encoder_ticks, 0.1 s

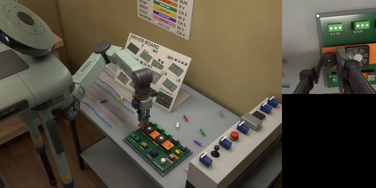R joints -26 103 70 128 68 98 -100, 491 -229 82, 0 0 -100, -10 -99 0, 24. Torso joints 616. Base. Camera -127 -913 995, 51 58 -63, 74 -67 0
1755,3217,2841,3500,2817,3161,914,24,616,0,0,2048

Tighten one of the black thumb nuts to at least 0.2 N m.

1754,3217,2840,3501,2818,3160,1238,20,616,0,0,2048
